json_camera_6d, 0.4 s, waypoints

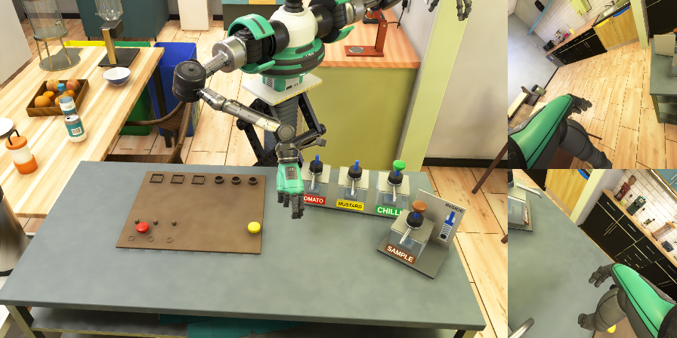R 121 111 1253, 1 77 64, 10 63 -77, 60, tips 15 9 125, 24 84 126, 7 84 125, -10 40 66, -22 39 60. L 682 -554 1477, 1 77 64, -65 -48 59, 96, tips 15 12 123, 21 -106 124, 4 -106 125, -13 -107 122, -28 -104 102. Base. Camera 985, -1 -77 -64
{"right": {"position": [0.121, 0.111, 1.253], "rotation": [0.995, -0.070, 0.076, 0.104, 0.635, -0.766], "gripper": 0.060, "thumb": [0.015, 0.009, 0.125], "index": [0.024, 0.084, 0.126], "middle": [0.007, 0.084, 0.125], "ring": [-0.010, 0.040, 0.066], "little": [-0.022, 0.039, 0.060]}, "left": {"position": [0.682, -0.554, 1.477], "rotation": [-0.763, 0.417, -0.493, -0.646, -0.481, 0.593], "gripper": 0.096, "thumb": [0.015, 0.012, 0.123], "index": [0.021, -0.106, 0.124], "middle": [0.004, -0.106, 0.125], "ring": [-0.013, -0.107, 0.122], "little": [-0.028, -0.104, 0.102]}, "base": [0.000, 0.000, 0.000]}

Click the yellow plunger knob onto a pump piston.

{"right": {"position": [0.004, 0.156, 1.270], "rotation": [0.995, -0.067, 0.078, 0.103, 0.641, -0.761], "gripper": 0.060, "thumb": [0.015, 0.009, 0.125], "index": [0.024, 0.085, 0.125], "middle": [0.007, 0.084, 0.125], "ring": [-0.010, 0.040, 0.065], "little": [-0.021, 0.039, 0.060]}, "left": {"position": [0.682, -0.554, 1.477], "rotation": [-0.763, 0.418, -0.493, -0.646, -0.481, 0.592], "gripper": 0.096, "thumb": [0.015, 0.012, 0.123], "index": [0.021, -0.106, 0.124], "middle": [0.004, -0.106, 0.125], "ring": [-0.013, -0.107, 0.122], "little": [-0.028, -0.104, 0.102]}, "base": [0.000, 0.000, 0.000]}
